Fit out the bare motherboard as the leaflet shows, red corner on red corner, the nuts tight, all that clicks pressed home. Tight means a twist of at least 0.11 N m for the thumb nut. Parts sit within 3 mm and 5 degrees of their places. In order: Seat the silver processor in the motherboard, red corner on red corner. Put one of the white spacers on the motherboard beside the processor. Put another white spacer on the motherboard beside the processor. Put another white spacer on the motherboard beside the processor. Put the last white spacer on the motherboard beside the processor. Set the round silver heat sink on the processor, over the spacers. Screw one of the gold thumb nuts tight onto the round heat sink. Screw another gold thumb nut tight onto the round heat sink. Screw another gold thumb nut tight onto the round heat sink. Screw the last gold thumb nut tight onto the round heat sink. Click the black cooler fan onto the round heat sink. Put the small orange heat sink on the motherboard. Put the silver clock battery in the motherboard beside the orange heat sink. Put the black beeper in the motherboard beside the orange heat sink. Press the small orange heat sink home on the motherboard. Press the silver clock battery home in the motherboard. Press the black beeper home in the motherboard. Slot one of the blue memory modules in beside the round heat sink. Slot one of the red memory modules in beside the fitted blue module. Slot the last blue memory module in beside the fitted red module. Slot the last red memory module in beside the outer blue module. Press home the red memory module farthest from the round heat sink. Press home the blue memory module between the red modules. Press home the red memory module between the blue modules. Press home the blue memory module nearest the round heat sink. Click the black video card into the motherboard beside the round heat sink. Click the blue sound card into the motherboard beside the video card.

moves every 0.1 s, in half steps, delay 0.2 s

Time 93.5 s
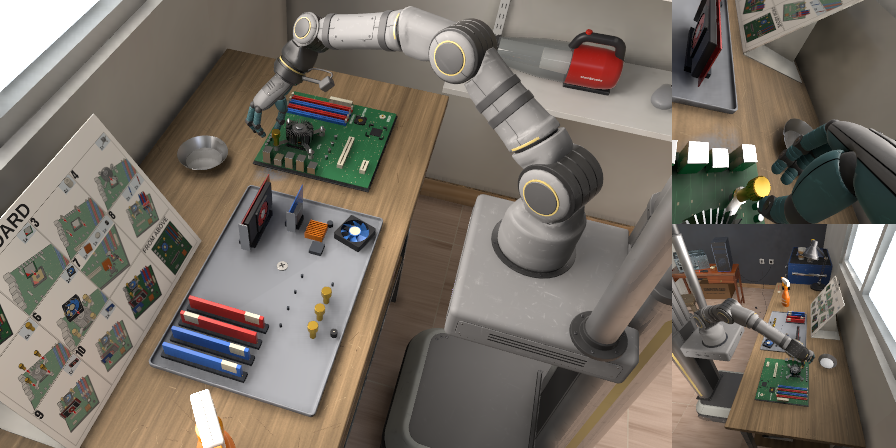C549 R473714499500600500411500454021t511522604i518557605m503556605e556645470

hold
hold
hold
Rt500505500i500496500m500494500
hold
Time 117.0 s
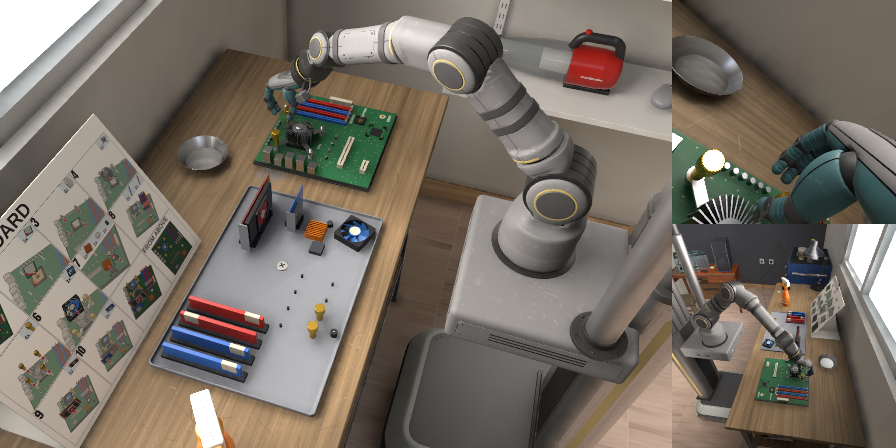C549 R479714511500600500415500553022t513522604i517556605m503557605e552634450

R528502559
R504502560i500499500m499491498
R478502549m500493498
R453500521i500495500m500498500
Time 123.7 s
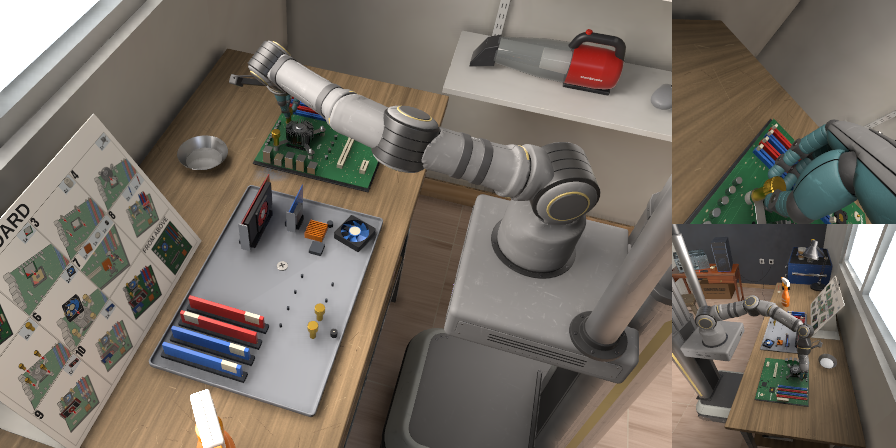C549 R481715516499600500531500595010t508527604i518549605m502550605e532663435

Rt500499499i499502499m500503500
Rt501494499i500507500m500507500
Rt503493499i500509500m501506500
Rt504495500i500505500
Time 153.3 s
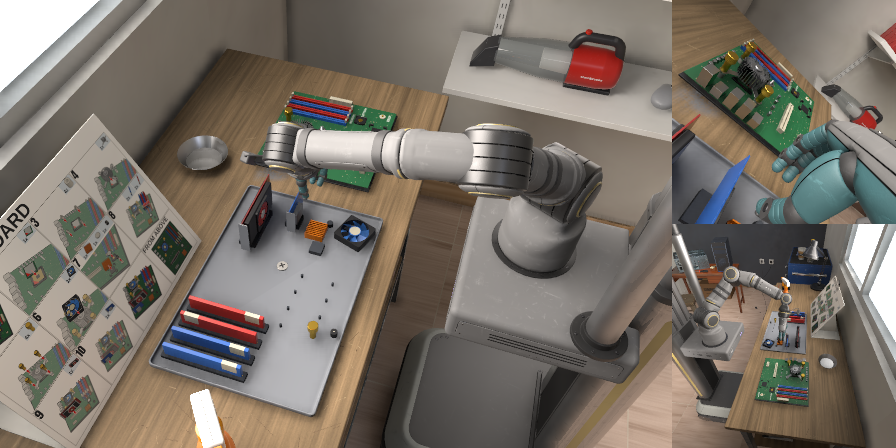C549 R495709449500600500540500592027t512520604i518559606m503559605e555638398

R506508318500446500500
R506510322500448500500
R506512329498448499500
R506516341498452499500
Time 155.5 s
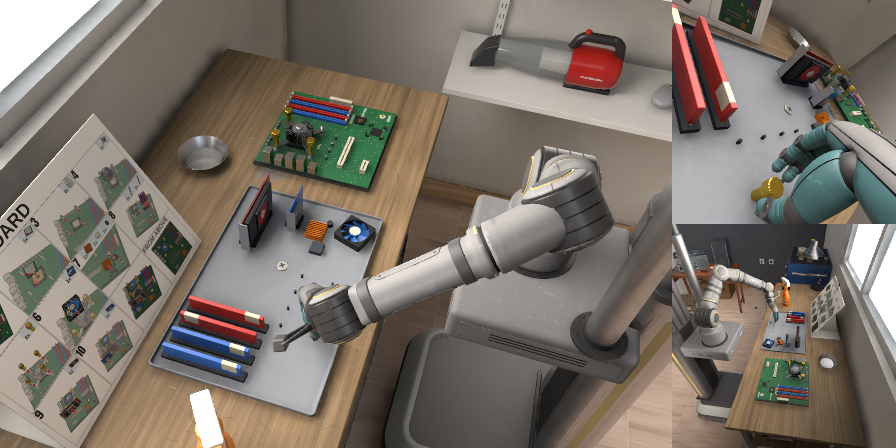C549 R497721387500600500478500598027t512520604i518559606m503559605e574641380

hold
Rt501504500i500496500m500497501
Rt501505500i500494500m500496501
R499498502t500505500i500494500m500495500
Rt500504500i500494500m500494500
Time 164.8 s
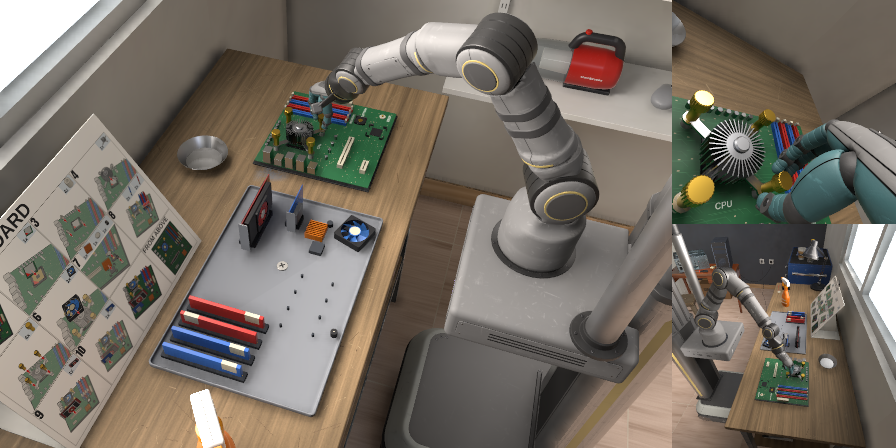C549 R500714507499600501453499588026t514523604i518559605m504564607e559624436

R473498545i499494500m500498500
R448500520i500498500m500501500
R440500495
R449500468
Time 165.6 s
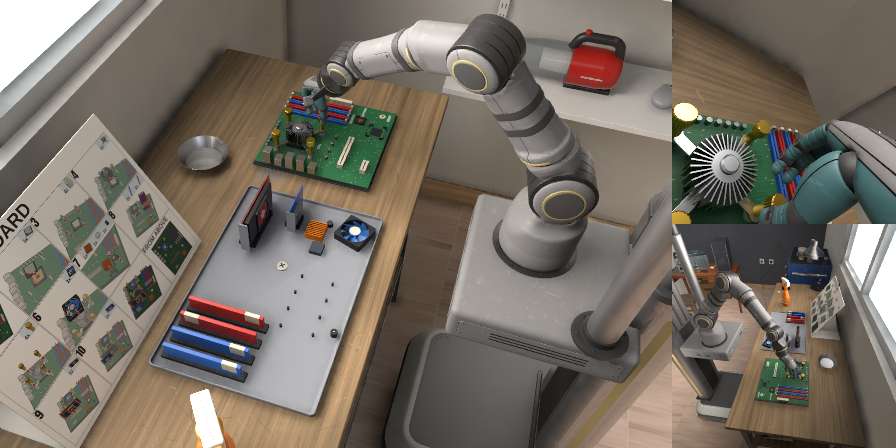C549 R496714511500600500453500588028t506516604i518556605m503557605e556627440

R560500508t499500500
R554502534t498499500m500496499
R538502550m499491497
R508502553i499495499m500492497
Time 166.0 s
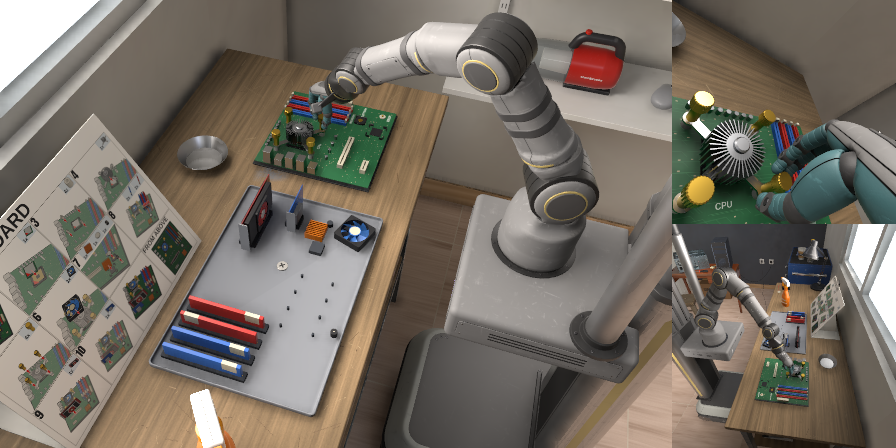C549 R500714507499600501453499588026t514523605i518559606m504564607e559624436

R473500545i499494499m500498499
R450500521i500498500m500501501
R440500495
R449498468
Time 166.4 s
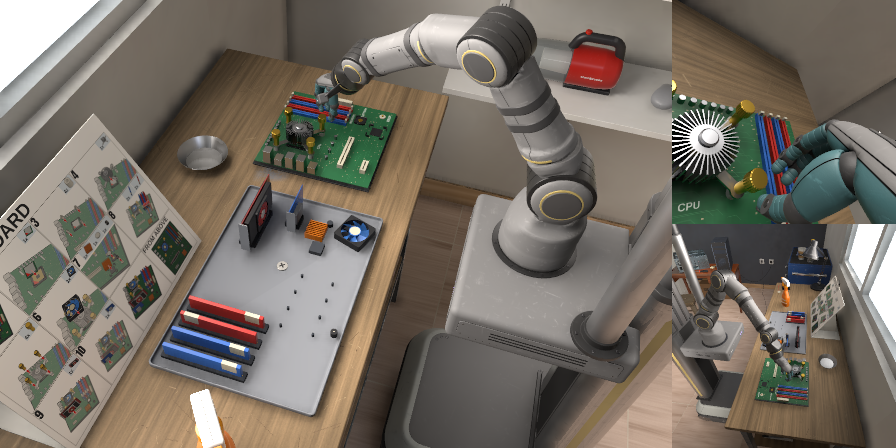C549 R501714514500600500453500588021t513522605i518556605m503555604e559625441

R463500448t506504500i500501500
R490498443t513507500
R522500455t511509499
R551500481t502503500
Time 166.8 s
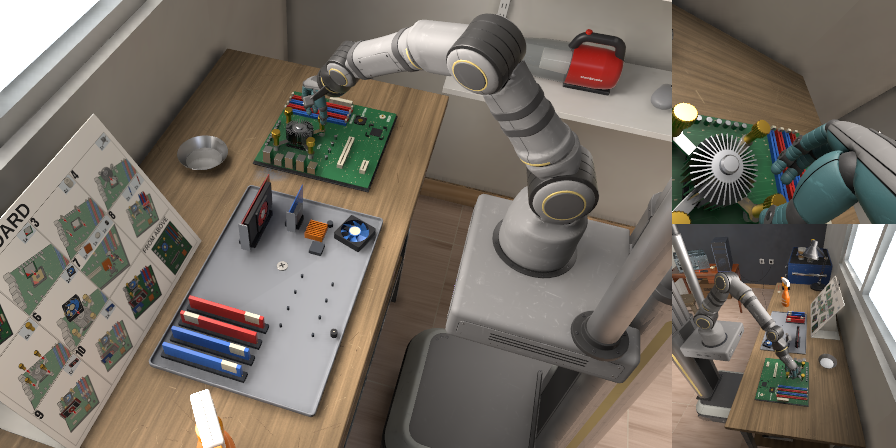C549 R495714510500600500453500588026t509518605i518556605m503556606e556627440

R561500504t499500500
R553502513t498499500
R538502511m499491497
Ri498494499m500491497
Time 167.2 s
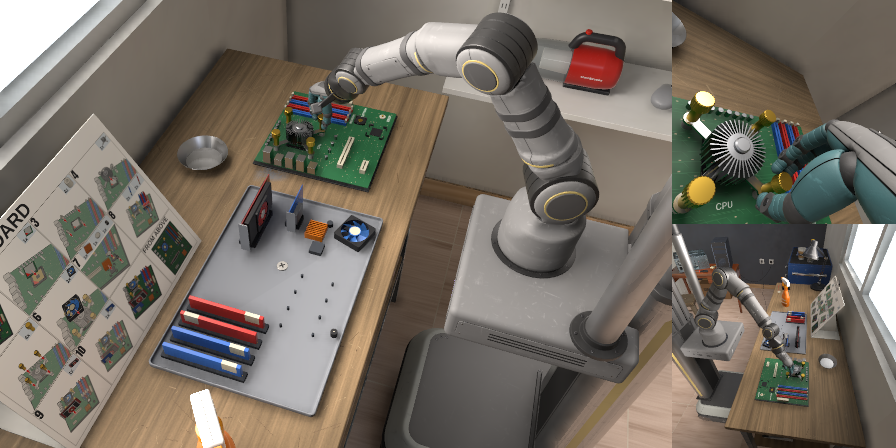C549 R499714506499600501453499588025t514523604i518557605m504564607e559624436

Ri498489499
Ri498486498m501500500
Ri499485498m500502501
Ri499484497
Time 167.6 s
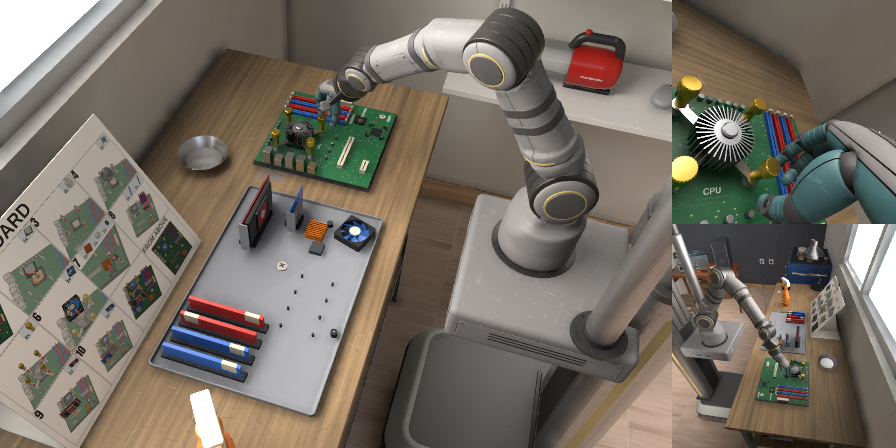C549 R503714508499600500453499588025t513523604i518566606m503555604e561623437

Ri500483497
Ri500483496
Ri500483496
hold
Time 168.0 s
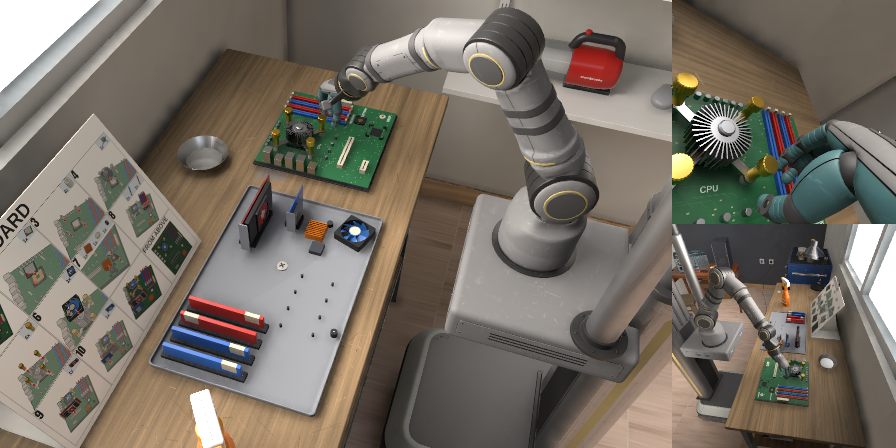C549 R504714509500600500454499589024t513522604i517561606m503557605e561623437

Ri501487496
hold
R496498500i502494498
R496498519i502497499
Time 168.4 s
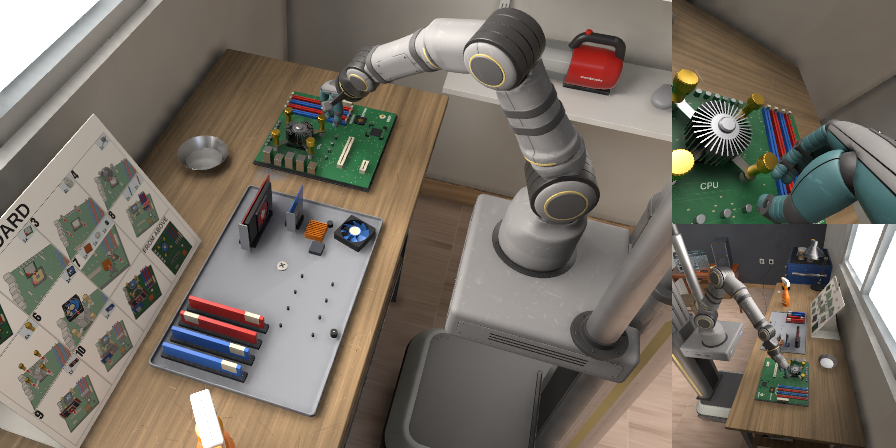C549 R505714508500600500454500589019t513522604i516551604m503557605e561623437

R494498538i502500500
R479498548i501505502
R460498544i501509504
R444500520i501510503
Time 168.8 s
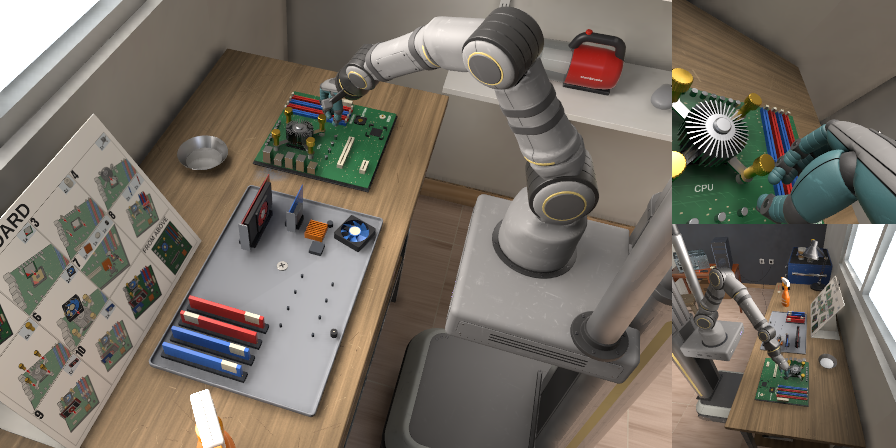C549 R504714511500600500453500588015t513522604i518543601m503557605e561623439

R440500492i500507501
R450500466i499505501
R468500448
R494498443t513505501
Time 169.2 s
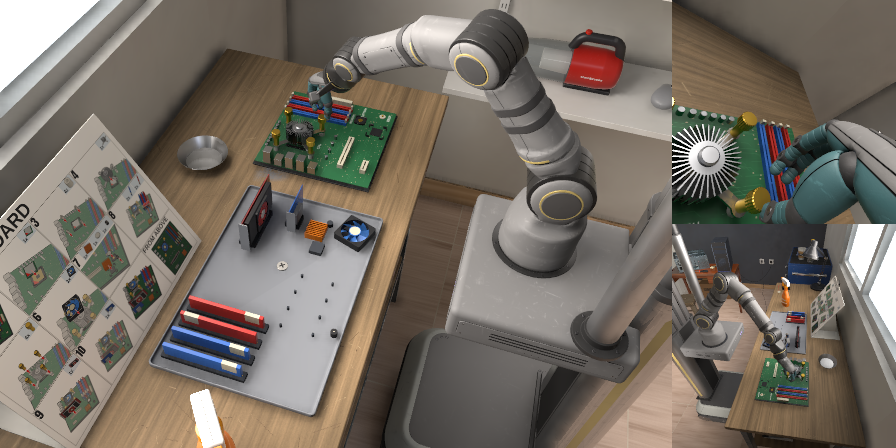C549 R498714514501600500453500588025t505519604i518555605m503557605e557627442

R526498457t511508500
R552500482t502502500
R559500510
R553502536t498499500m500496499
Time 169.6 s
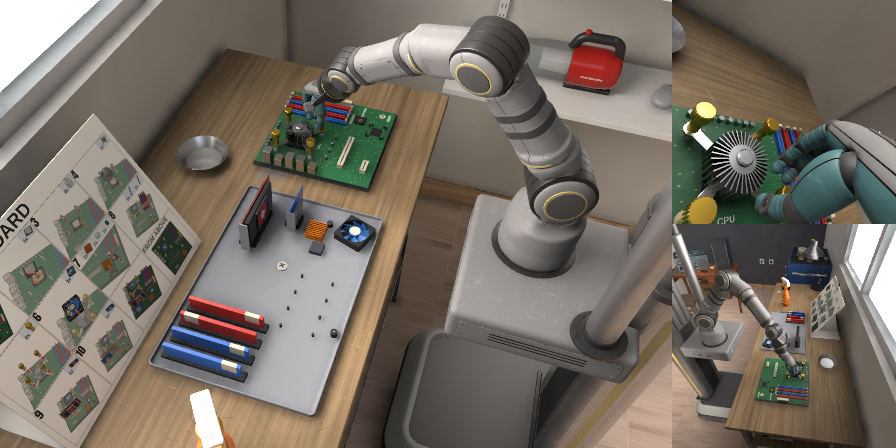C549 R497714507500600500453500588022t515523605i518557606m503558606e557626437

R533502550t498499500m500491498
R505502554i499494499m500494498
R470500543i499495499m500499500
R448500518i500499499
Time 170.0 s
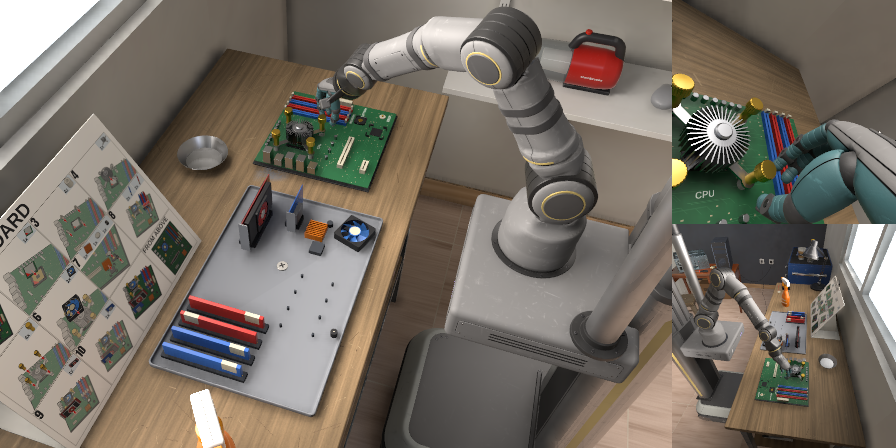C549 R503714511500600500453500588023t513522604i518559606m504557605e560624439

R441500493
R450498466i500501500
R466500447t507504500
R493498442t514507501
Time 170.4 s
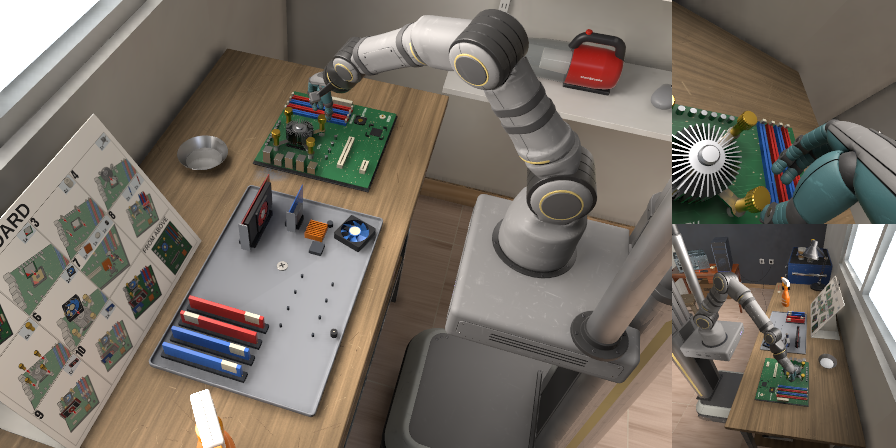C549 R498714514501600500453500588026t504518604i518556605m503556605e557627442

R526500457t512510500
R552500482t503503500
R559500510t499500500
R553500536t497498500
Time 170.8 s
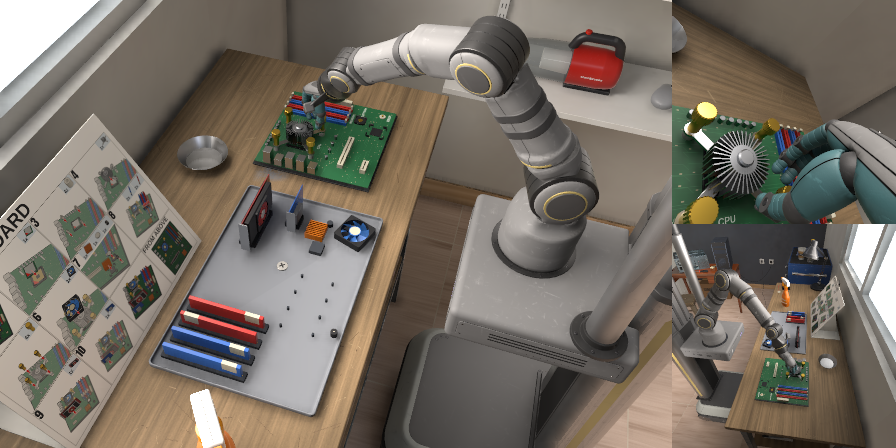C549 R497714506500600500453500588022t515523605i517557605m504558606e557626437

R535500551m499491497
R505500554i499494500m500493498
R472500544i500495500m500499500
R448500518i500498500
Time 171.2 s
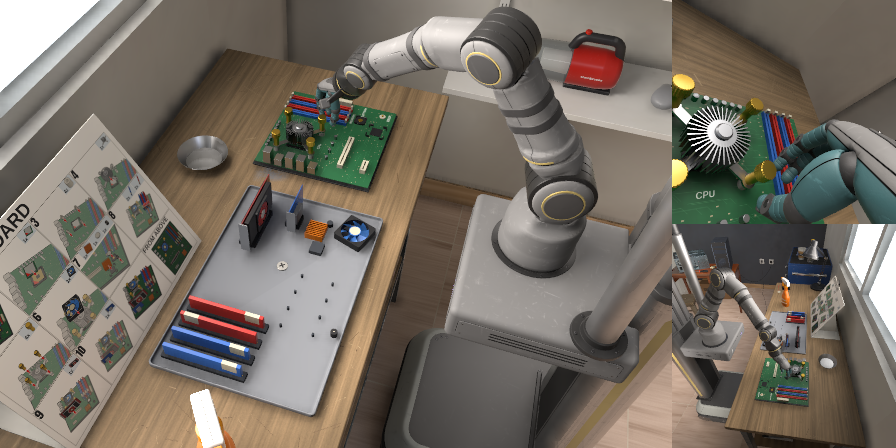C549 R503714511500600500453500588023t513522605i518559605m503557605e560624439

R441500493
R450500466i500501500
R466500447t507505500i500501500
R494498443t513507500
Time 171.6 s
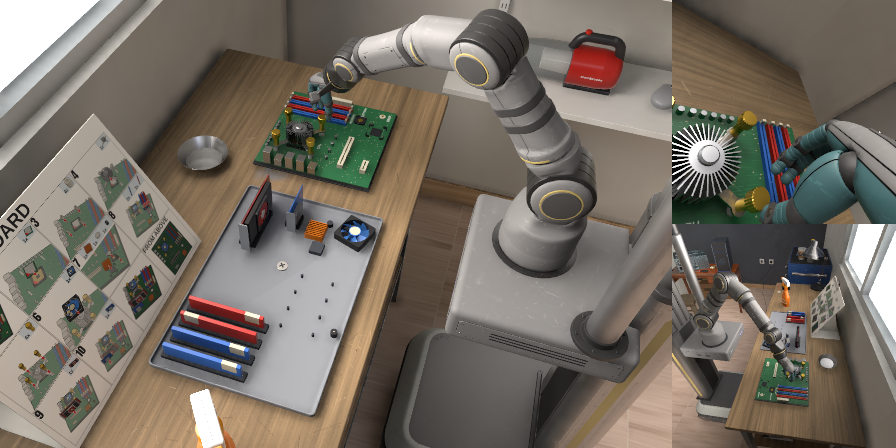C549 R498714514501600500453500588026t504517604i518556606m503556605e557627442

R526500457t511509499
R552500482t502502500
R559500510t499500500
R553502536t498499500
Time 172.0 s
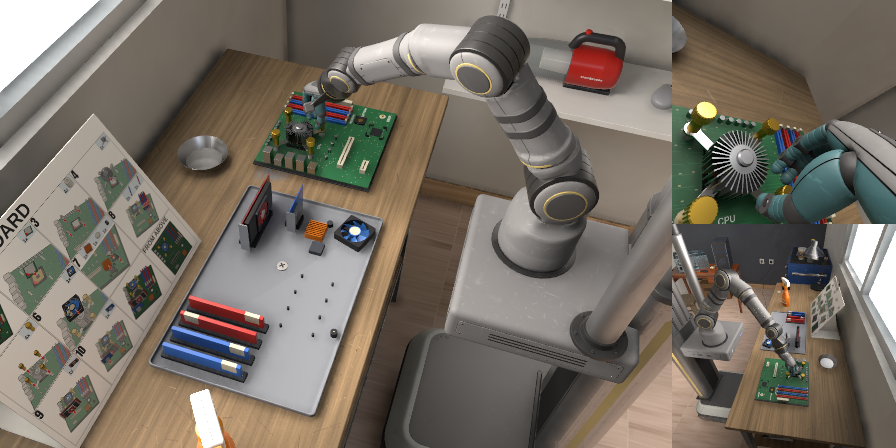C549 R496714507500600500453500588021t514523604i518557606m503556605e557626437

R535502551m499491498
R505502554i498494499m500493498
R475500541i499495499m500499499
R467502508i500499499m500501500
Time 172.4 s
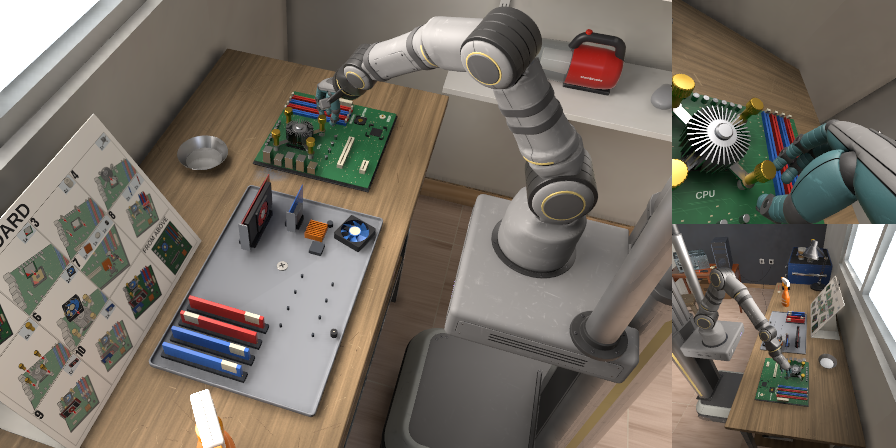C549 R503714511500600500453500588023t513522604i518559606m503557605e560624439

R476504478
R487504471i500501500
hold
Rt503501500
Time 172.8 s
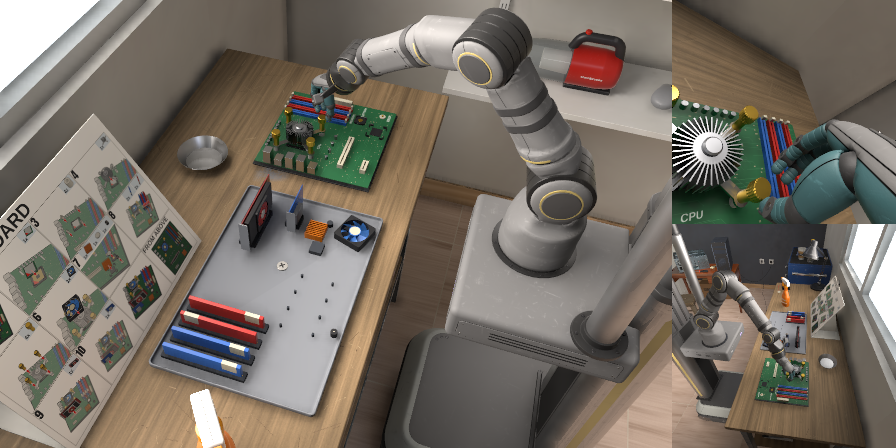C549 R500715513500600500453500588022t510522604i518556605m503556605e558626441

R499500497
R501500498
Rt499500500
Rt499500500
R500500500
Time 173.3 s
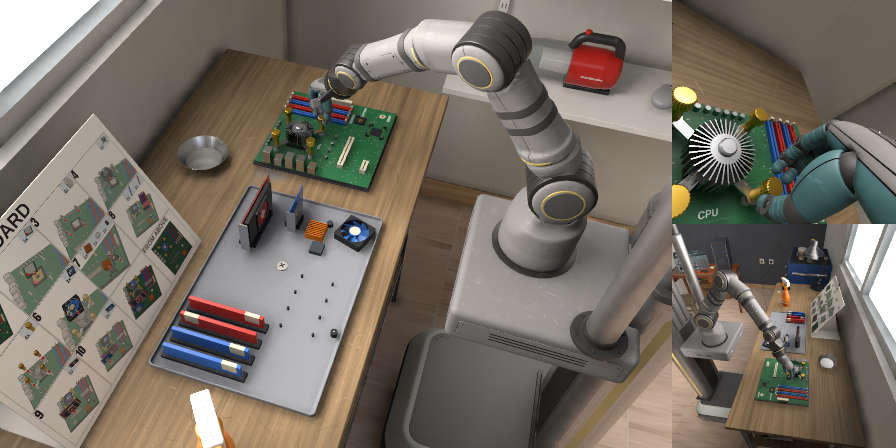C549 R499715510500600500453500588022t513522604i518557605m503557605e558626439

R498500499
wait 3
Rt500503500i500498500m500497500
Rt500504500i500496500m500495500
Rt500504500i500496500m500495500
Rt500502500i500496500m500495500
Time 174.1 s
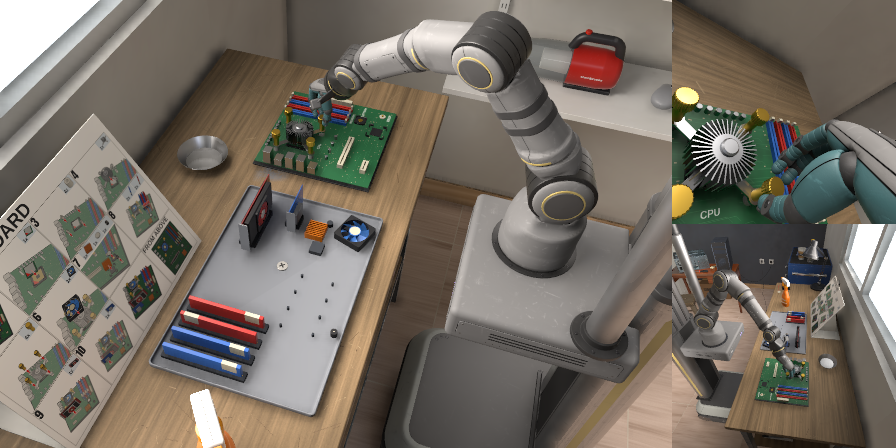C549 R499715510500600500453500588021t513523604i518557605m503556605e558626439

Rt500499500i500496500m500495500
Ri500496500m500495500
Ri500495500m500500499
Rt500502500i500499500m500499500
Rt501514496i500493497m500495498
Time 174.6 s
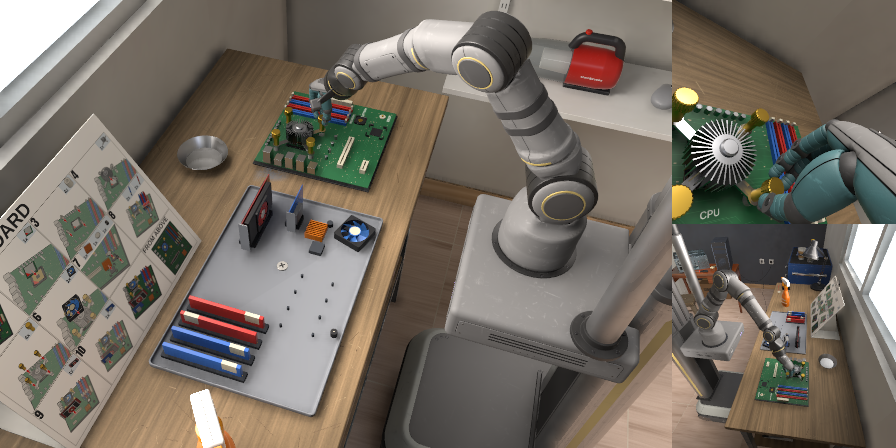C549 R499715510500600500453500588014t512523605i518550606m503549606e558626439

Rt502522492i499487494m501492496
R500500500500504500500t502521492m501492496
R500500500500518500500i499487494m501491496
R502500501500534500500
R502498501500546500500i500487495
R502498501500554500500
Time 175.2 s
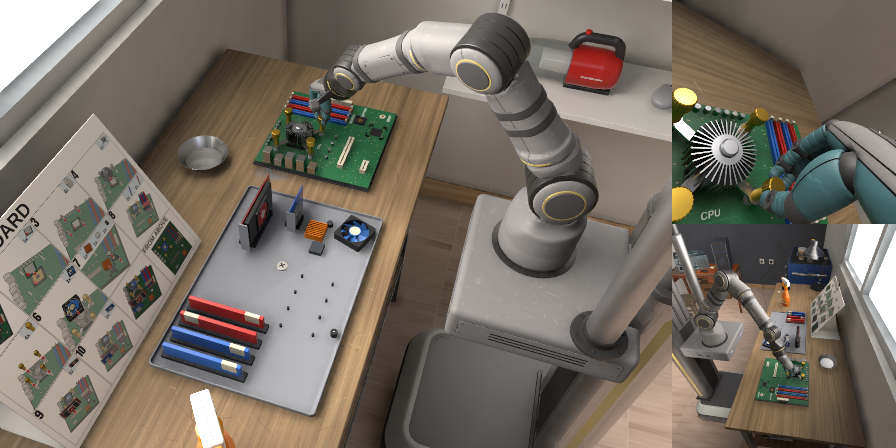C549 R499715510500600500457500590010t513526604i517549605m504549605e557626439

R500498500500556500500t502523491i499485494m500490496
R500498500500558500500t503525489i498484492m500489494
R500500500500556500500t503523491i498485494m500490495
R502500501500556500500t503521492i498487495
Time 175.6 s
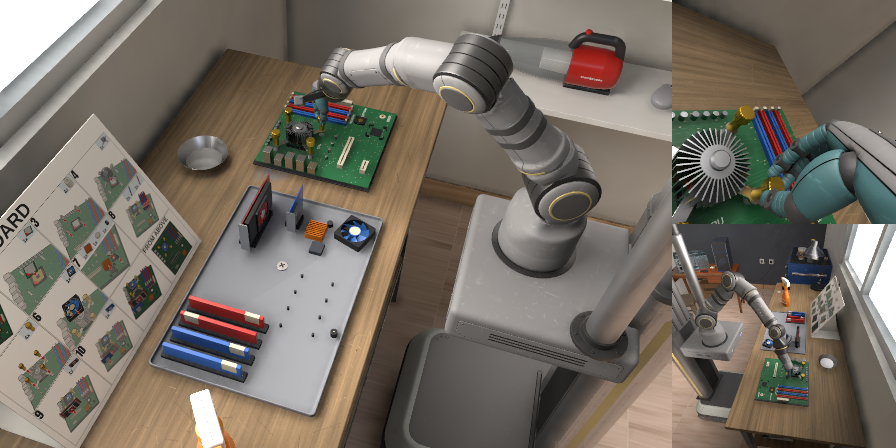C549 R499715510500600500482500598009t513527604i519548605m503549605e551630432

R500498500500556500500m501491496
R500498500500556500500t503520492m501492496
R500500500501556498500
R500500500500556500500
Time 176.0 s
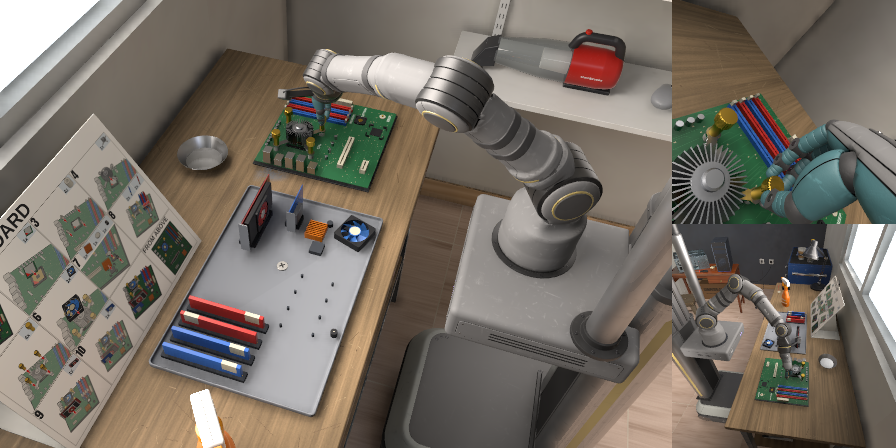C549 R499715510500600499512501599009t512527604i520548605m503548605e545636429

R502500501500556500500
R502498501500558500500t504521492i497486494m501491496
R503500499500558500500t504520493i497487494
R501500498500556500500
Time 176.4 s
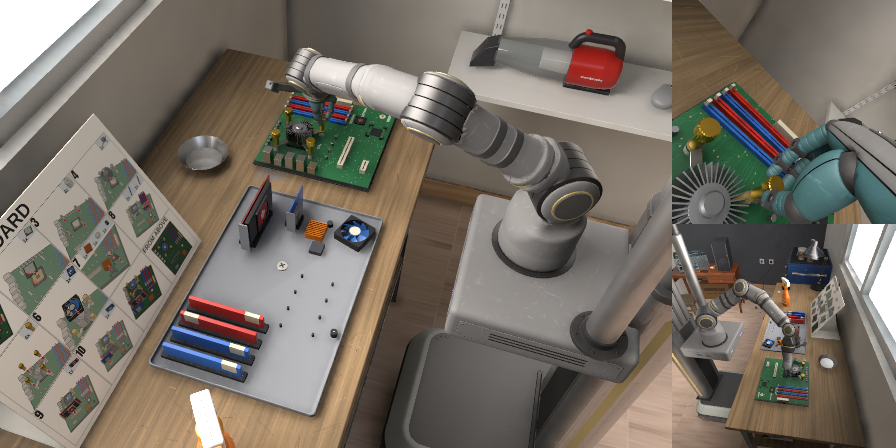C549 R499715510500600500540500592009t512527604i520548605m503548605e541642429

R501500498500556500500
R501500498500552500500
R501500498500538500500t503521492i498485494
Rt502520492i498486494
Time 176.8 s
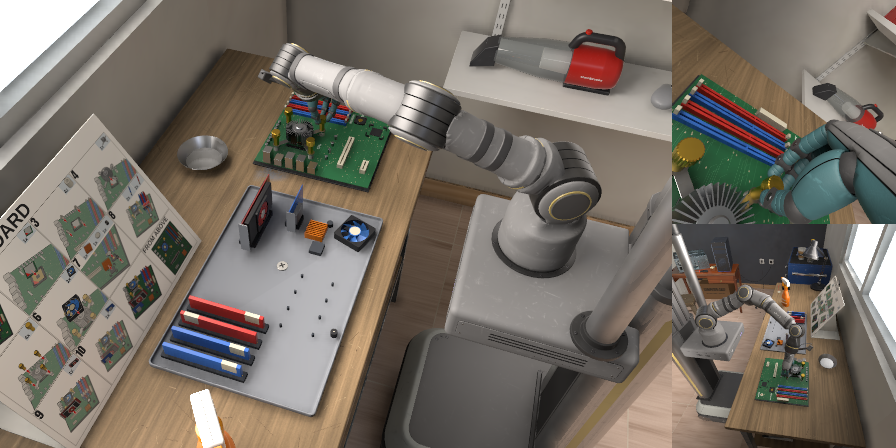C549 R499715510500600500566500576009t513527604i518549605m503548605e537649432

Ri499486494
Rt502522491i500484493m501491495
Rt501525489i500482492m501490495
Rt501528487i499480490m501489494
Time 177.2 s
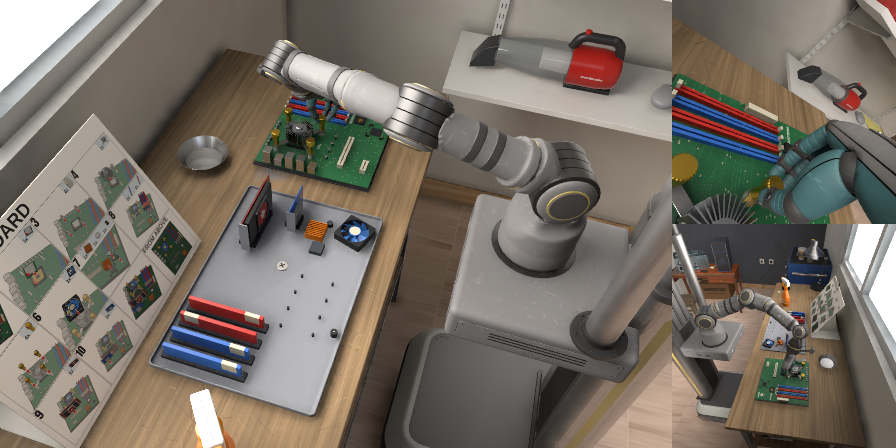C549 R499715510500600500575500566009t515527604i517550605m503548605e536652436

R500498500500504500500t501524490i497483492m500490495
R500498500500518500500t500519493i496487494m500492496
R500498500500534500500t501522491i496485493m500491495
R500498500500546500500t502520492i494488494
